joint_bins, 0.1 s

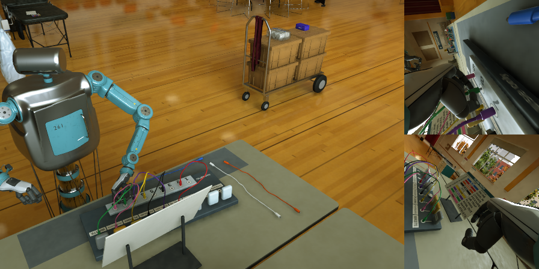R joints 35 91 -42 119 76 -21 11, 471 -351 292, 34 16 -93, 84 39 37, 9, tips 17 30 106, 18 64 108, 7 43 74. L joints 54 32 -91 87 11 -6 -22, 506 22 63, 79 -21 -57, 27 96 1, 1, tips 17 -35 106, 18 -56 109, 7 -45 62. Torso joints 387. Base. Camera 1620 -679 1244, -56 63 -53, 75 66 0

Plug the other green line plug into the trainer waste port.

128 128 128 128 128 128 128 25 128 128 128 128 128 128 128 128 128 129 129 127 129 129 127 128 0 128 128 128 128 128 128 128 128 128 128 128 128 128
